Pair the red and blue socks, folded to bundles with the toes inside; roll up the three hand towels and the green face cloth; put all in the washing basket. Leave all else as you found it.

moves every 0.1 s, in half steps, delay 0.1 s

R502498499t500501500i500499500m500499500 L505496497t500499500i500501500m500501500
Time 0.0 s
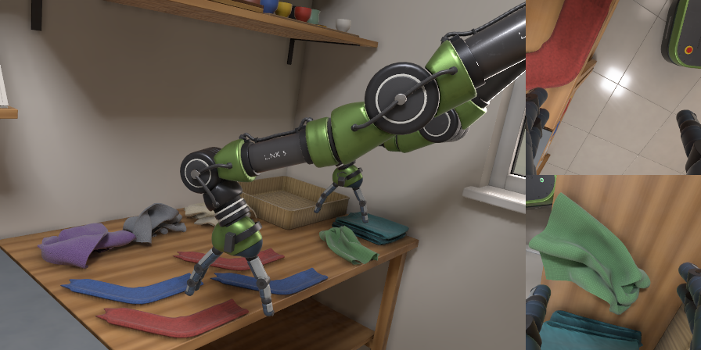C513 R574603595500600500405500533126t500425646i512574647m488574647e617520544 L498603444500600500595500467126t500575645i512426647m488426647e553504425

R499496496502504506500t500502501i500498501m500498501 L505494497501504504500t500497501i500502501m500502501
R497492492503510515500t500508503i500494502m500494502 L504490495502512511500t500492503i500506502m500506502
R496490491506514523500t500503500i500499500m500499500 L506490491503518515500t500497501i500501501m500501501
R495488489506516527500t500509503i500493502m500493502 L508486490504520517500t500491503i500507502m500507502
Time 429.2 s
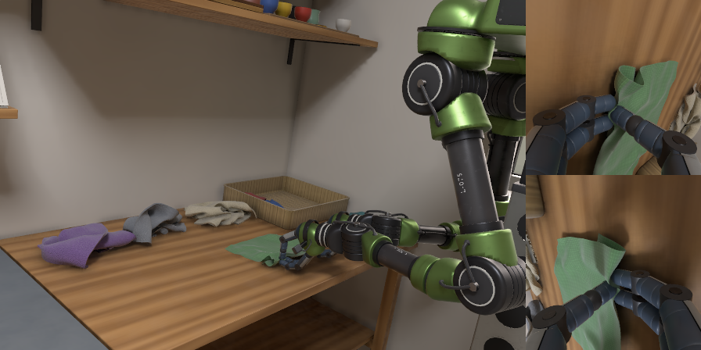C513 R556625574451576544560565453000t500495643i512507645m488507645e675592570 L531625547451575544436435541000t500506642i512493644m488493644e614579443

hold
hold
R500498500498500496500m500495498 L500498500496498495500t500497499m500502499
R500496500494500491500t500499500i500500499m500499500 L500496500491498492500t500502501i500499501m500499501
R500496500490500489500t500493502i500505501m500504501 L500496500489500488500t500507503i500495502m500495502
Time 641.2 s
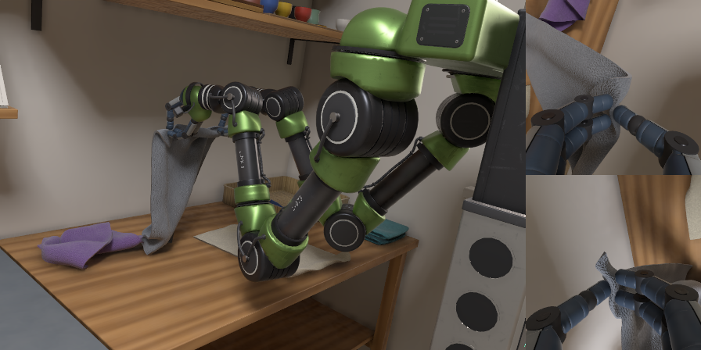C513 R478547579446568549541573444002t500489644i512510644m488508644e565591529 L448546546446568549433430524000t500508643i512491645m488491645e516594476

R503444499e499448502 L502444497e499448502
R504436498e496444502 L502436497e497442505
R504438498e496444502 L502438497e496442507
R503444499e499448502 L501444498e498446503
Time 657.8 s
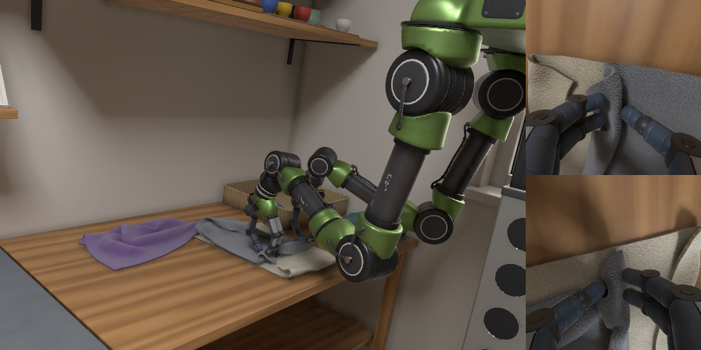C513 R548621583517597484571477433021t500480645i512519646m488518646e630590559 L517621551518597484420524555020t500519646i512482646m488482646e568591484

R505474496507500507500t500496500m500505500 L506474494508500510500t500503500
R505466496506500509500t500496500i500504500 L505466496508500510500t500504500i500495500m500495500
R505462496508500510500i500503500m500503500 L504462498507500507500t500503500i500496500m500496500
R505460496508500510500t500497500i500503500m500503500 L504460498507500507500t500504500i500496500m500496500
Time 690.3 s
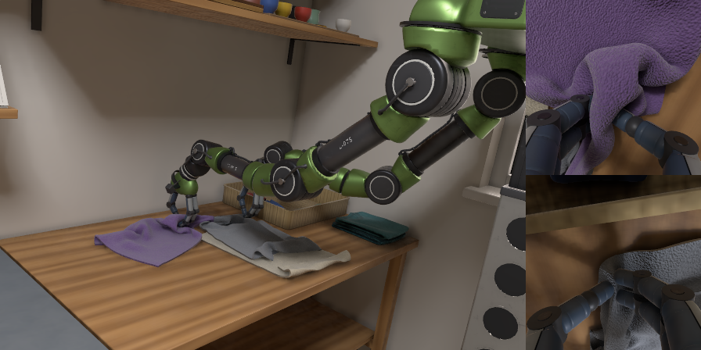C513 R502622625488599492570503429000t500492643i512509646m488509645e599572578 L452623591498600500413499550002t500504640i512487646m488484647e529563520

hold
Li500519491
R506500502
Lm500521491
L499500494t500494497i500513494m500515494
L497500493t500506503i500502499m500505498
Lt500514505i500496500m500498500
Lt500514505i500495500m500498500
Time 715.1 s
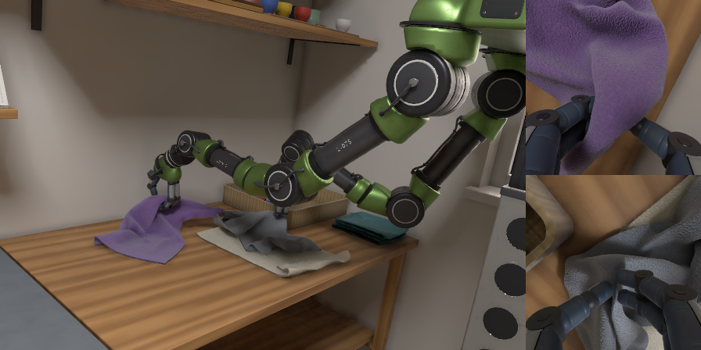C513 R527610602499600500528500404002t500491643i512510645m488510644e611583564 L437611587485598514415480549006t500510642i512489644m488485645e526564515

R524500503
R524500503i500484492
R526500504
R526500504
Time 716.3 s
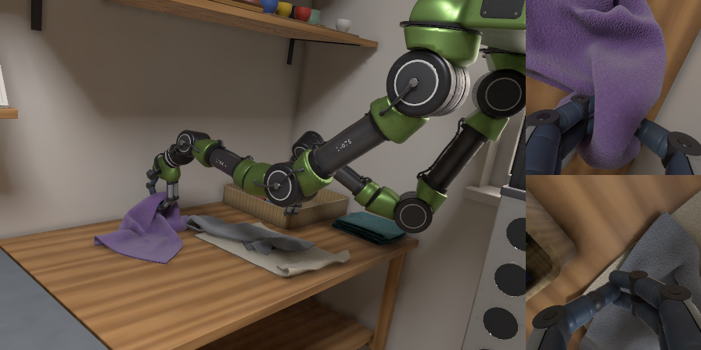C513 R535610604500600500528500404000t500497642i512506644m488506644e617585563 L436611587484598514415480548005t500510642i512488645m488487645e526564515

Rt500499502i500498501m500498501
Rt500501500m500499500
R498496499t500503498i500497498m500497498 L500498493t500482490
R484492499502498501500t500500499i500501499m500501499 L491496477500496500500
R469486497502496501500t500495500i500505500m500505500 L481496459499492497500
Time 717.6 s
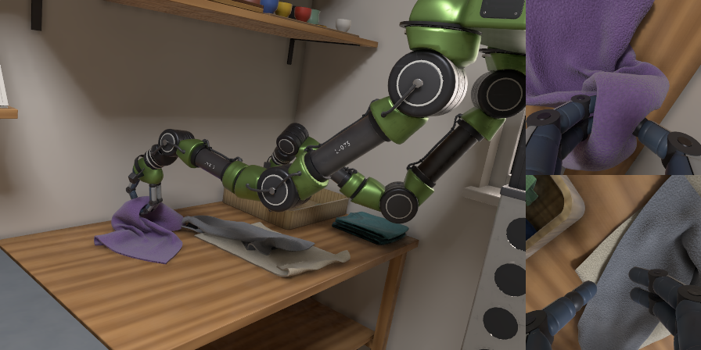C513 R520605603498600502533503406033t500474645i512524647m488524647e606580564 L426610569487598512409483537005t500510642i512488645m488487645e522565508

R436494488502488504500t500489500i500511500m500512500 L477498443499488497500
R435496487502488504500t500496500i500504500m500504500 L480498442499488497500
R433498486503488502500t500489500i500511500m500511500 L480498442499488497500
R433498486503488502500t500496500i500504500m500504500 L482498443499488497500
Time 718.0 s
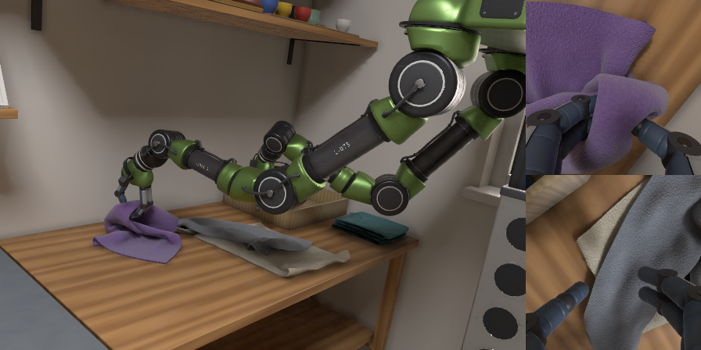C513 R508604601497600503540504408051t500465646i512533647m488533647e599576565 L422610559488599511406485531005t500510642i512488645m488487645e520565504

R433498486502488504500t500489500i500512500m500511500 L480498442499488497500
R440498486502490504500t500490500i500511500m500510500 L483498449499490497500
R463498491m500509500 L489498465
R483498496 L498496485498496499500
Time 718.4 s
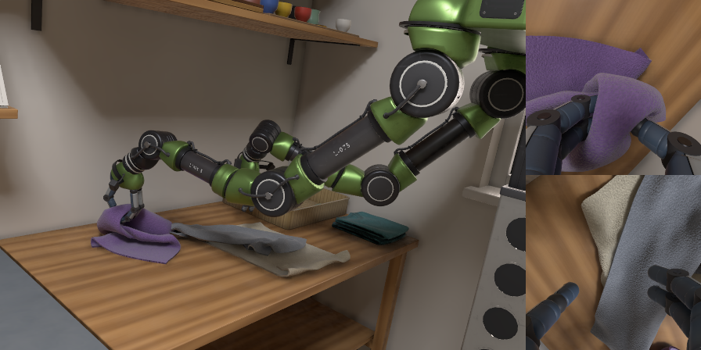C513 R496604598495600505546506411074t500454646i512545647m488544647e591570564 L418610549489599510404487525005t500510642i512488645m488487645e519566501

L502496497
hold
hold
hold
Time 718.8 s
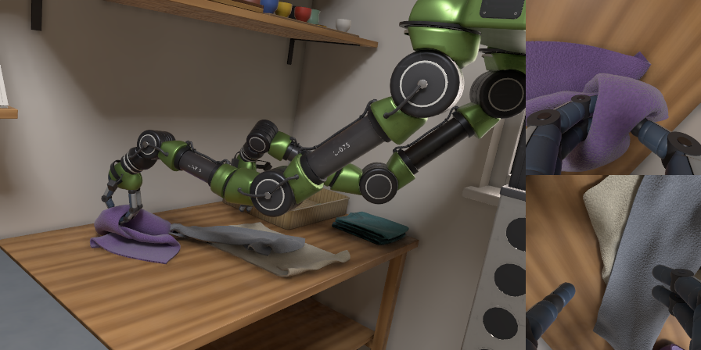C513 R495604598495600505546507412079t500451646i512548647m488547647e589568564 L418610548490599509404488524005t500510642i512488645m488487645e518565500

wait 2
R501500506500496500500t500496500i500504500m500504500 L503498499502502501500
R500500514500492500500t500495500m500505500 L503502499
R497500519502492501500t500492500i500507500m500508500 L503504499500504500500
R497500519502492501500t500496500i500504500m500504500 L503504499500506500500
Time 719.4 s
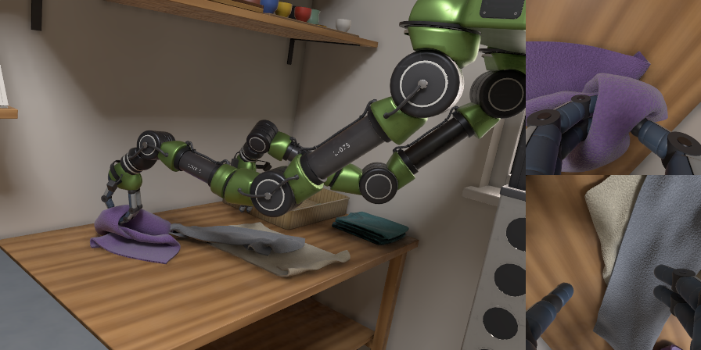C513 R495604599495600505547507412082t500450646i512549647m488549647e589568565 L418611548489599509404487524005t500510642i512488645m488487645e518566500

R497502519502492501500t500492500i500508500m500508500 L503504499499506502500
R497502519502490501500t500495500i500505500m500505500 L503504499499506502500
R497502519502490501500t500491500i500509500m500509500 L503504499
R497500519502490501500i500507499 L503504499500504500500
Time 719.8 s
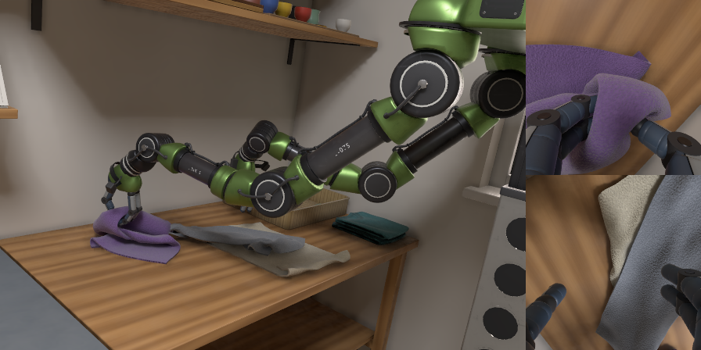C513 R494605603494600505552508415100t500441646i512558647m488558647e589568566 L418612548489599509405487528005t500510642i512488645m488487645e518566500

R500500514i500505499
hold
hold
hold
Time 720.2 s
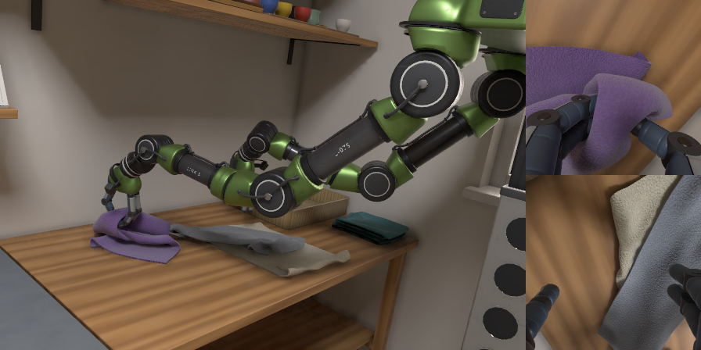C513 R493605605494600506556508417112t500434646i512564647m488564647e589568567 L418613548490599509405487530005t500510642i512488645m488487645e518566500

hold
hold
hold
L503498502
hold
hold
L503496499
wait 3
L505496503 B500501500
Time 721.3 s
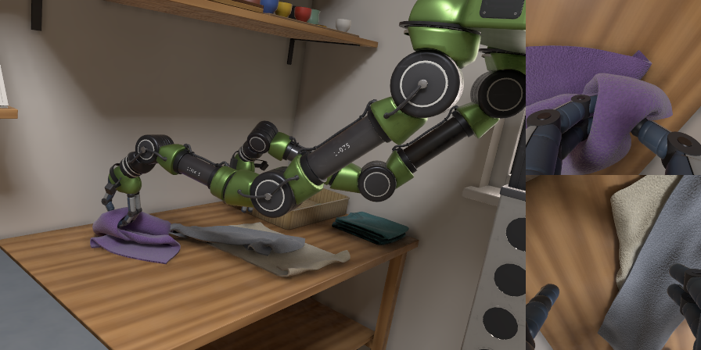C513 R493605605494600506556508417112t500434646i512564647m488564647e589568567 L418613548490599509405487530005t500510642i512488645m488487645e518566500

L508498505 B500503500
L511498509 B500505500
L512498510 B500507500
L514498511 B500508500
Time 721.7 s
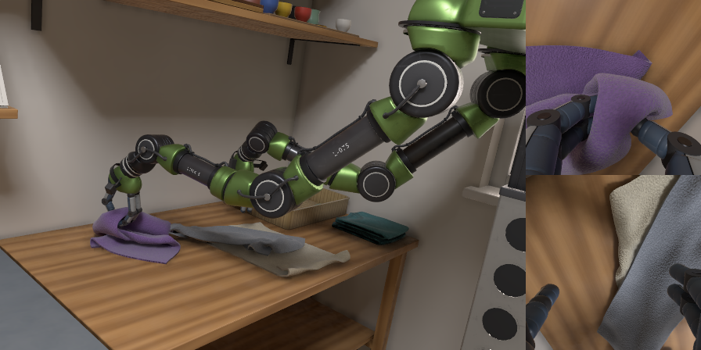C513 R492605604494600506556508417112t500434646i512564647m488564647e589568566 L418613548490599509405487530005t500510642i512488645m488487645e518566499

L516498515 B500509500
L520498517 B500510500
L524496522 B500511500
L524496522 B501512500
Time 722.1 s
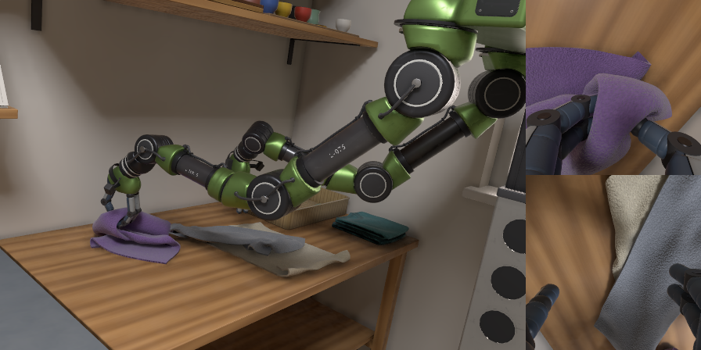C513 R489605601494600506556508417112t500434646i512564647m488564647e586568564 L418613548490599510405487530005t500510642i512488645m488487645e517567497

L525496523 B501514500
L526498526 B500515500
L528498527 B500515500
L529498528 B500515500
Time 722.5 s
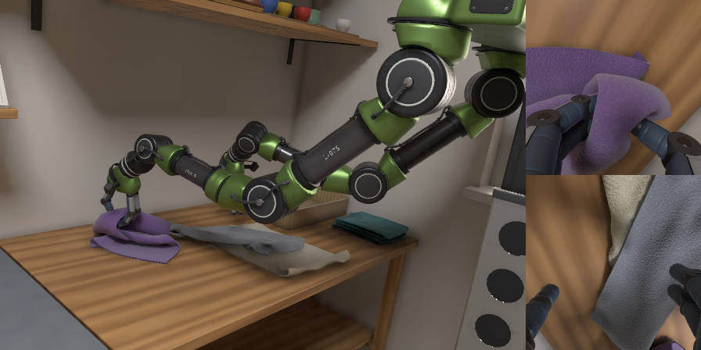C513 R485605597494600506556508417112t500434646i512564647m488564647e582568559 L417613548490599509405487530005t500510642i512488645m488487645e515568494

L533496530 B500516500
L532498532500502500500 B500516500
L531496529 B501516500
L530498531 B501516500
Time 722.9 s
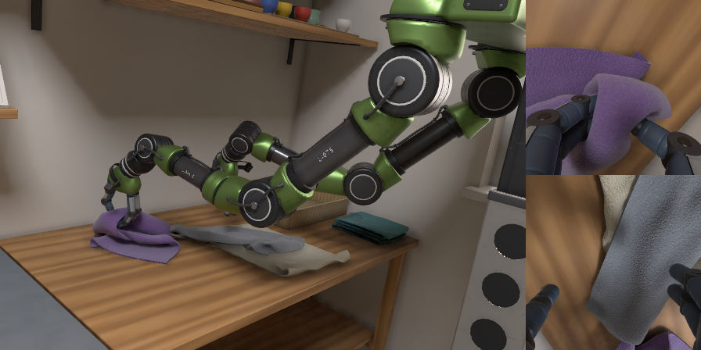C513 R480605591494600506556508417112t500434646i512564647m488564647e577568554 L418613548490599509406487530005t500510642i512488645m488487645e513569491

L530498531 B500517500
L529498528 B500516500
L531496527 B500515500
L528496527 B500514501
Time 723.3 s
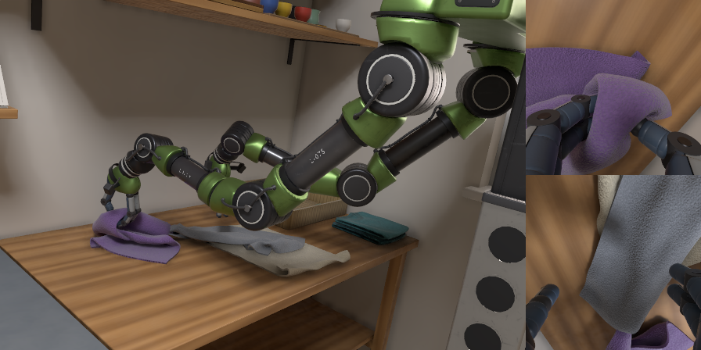C513 R476605587494600506556508417112t500434646i512564647m488564647e572568549 L417613548490599510406487531005t500510642i512488645m488487645e510570488

L528498527 B500514500
L526498526 B500513500
L524498522 B500512500
L522498521 B501511500
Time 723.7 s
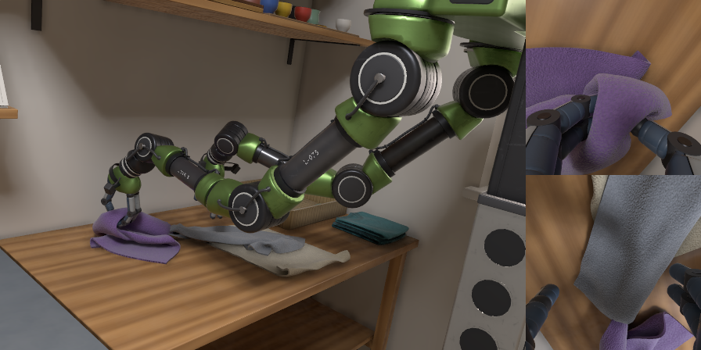C513 R472605582494600506556508417112t500434646i512564647m488564647e568568544 L418613548490599509406487531005t500510642i512488645m488487645e508571485

L520496517 B501509500
L516498515 B500508500
L516498512 B500506500
L512496510 B500505500
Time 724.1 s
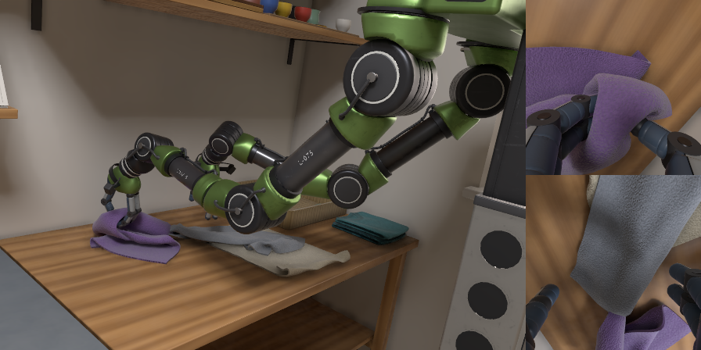C513 R468605579494600506556508418112t500434646i512564647m488564647e565568541 L418613548490599509406487531005t500510642i512488645m488487645e507571483

L509496508 B500503500
B500502500
L505498503
hold
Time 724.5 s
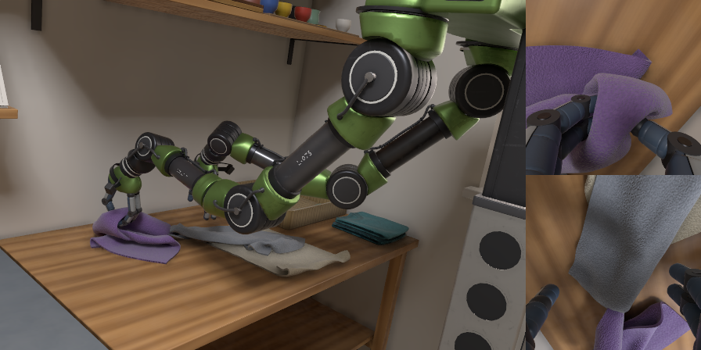C513 R468605578494600506556508418112t500434646i512564647m488564647e564568540 L418613549490599509406487531005t500510642i512488645m488487645e506571482

hold
hold
R496512495498504499500 L501498498500502500500
R488528492497506498500 L497498498499504502500
R481538488495508497500 L495500497499506502500
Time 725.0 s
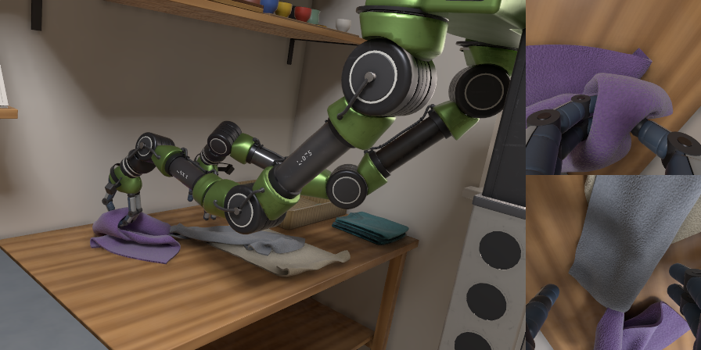C513 R467606578494600506555508417112t500434646i512564647m488564647e564567540 L418613549490599509406487531005t500510642i512488645m488487645e506571482

R480540490494510494500 L495500497499508502500
R480540490494510494500 L497500498499508502500
R485538490495510497500 L497500498500508500500
R489536491497506498500 L498500499500506500500
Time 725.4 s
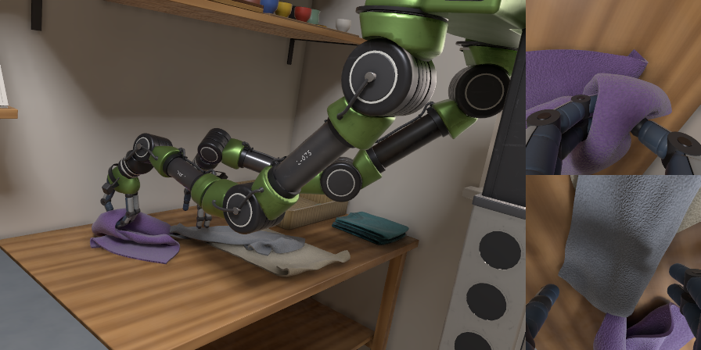C513 R464613576498600503551503414112t500434646i512564647m488564647e559563540 L417613548489599509407487535005t500510642i512488645m488487645e506571482

R494532494497504498500
R499528497 L503498499499504502500
R501528498 L503498499499504502500
R503528499 L503500499499504502500
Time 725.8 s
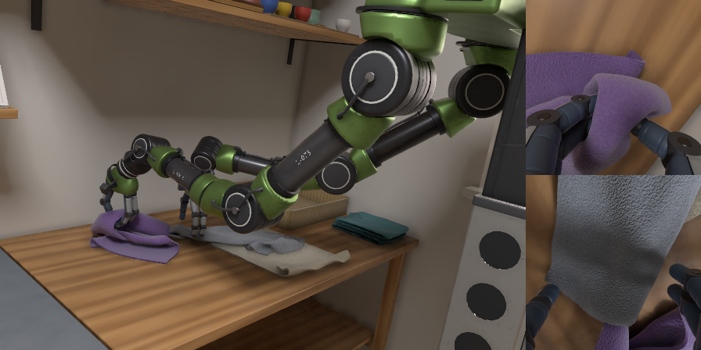C513 R462619575499600501548501412112t500434646i512564647m488564647e556559541 L416613548490599509408487538005t500510642i512488645m488487645e505570482

R503526499 L503500499500504500500
R503518499498500499500
hold
hold
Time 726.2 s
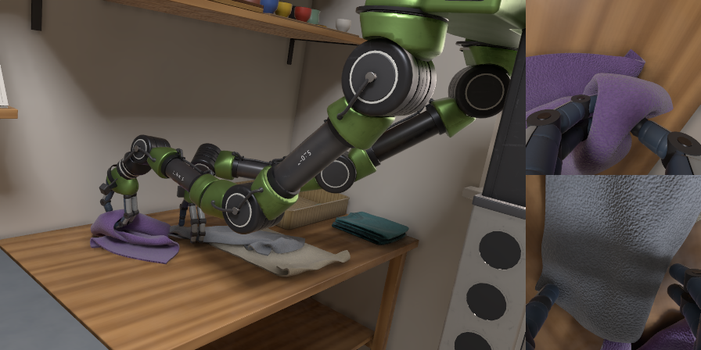C513 R462624575500600500548500412112t500434646i512564647m488564647e555558541 L416614548490599509409487540005t500510642i512488645m488487645e505571482

hold
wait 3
R503500499t500503500i500497500m500498500
R503502499t500507501i500494501m500496500
R503502499t500515502i500488502m500489502
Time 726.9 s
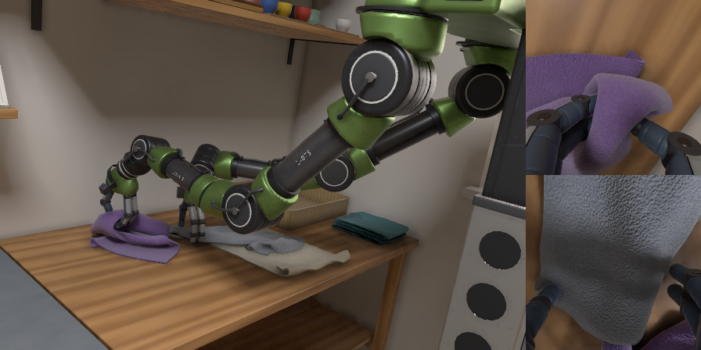C513 R462625575500600500548500412111t500435646i512564647m488563647e555558541 L416614548490599509409487540005t500510642i512488645m488487645e505571482

R504502500t500520502i500484502m500485502
R504502500t500513501i500489501m500490501
R504502500t500504499i500495499m500495499
R503502499t500500498i500498498m500498498
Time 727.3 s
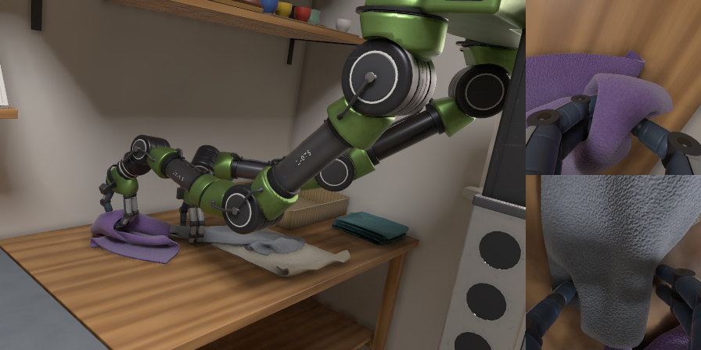C513 R462625575500600500548500412079t500453648i512549648m488550649e554558541 L416614548490599509409487540005t500510642i512488645m488487645e505571482

R503502499t500499499i500499499
R503502499t500500499i500497499m500498499
R503502499t500501500i500497500m500498500
Rm500498500
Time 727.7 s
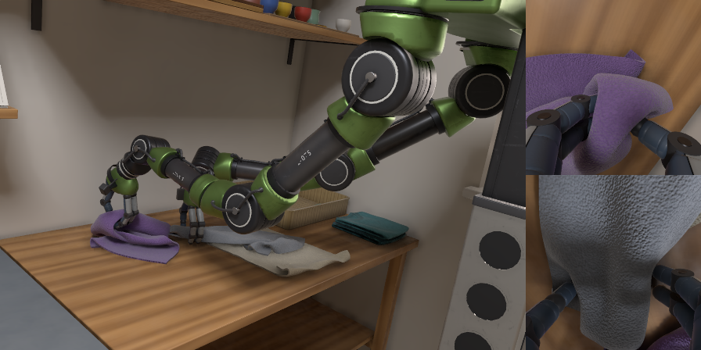C513 R462626575500600500548500412077t500453646i512547647m488548647e554557541 L416614548490599509409487540005t500510642i512488645m488487645e505571482

Rt500501500
hold
R504502500
Rt500500499
Rt500497500i500503500m500503500
Rt500491500i500509500m500509500
Rt500487500i500513500m500512500
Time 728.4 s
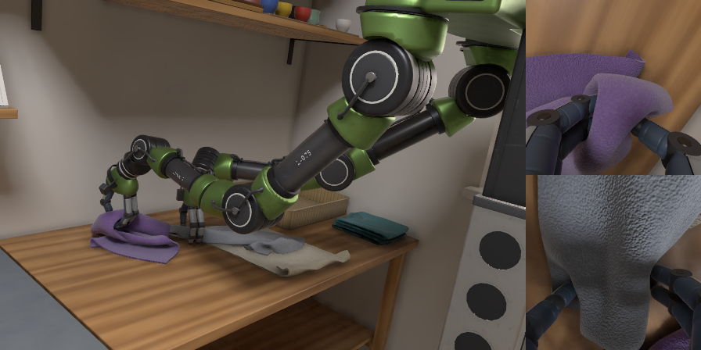C513 R462626575500600500548500412077t500453646i512547647m488547647e554557541 L416614548490599509409487540005t500510642i512488645m488487645e505571482

Rt500488500m500510500
Rt500490499
Rt500493499
hold
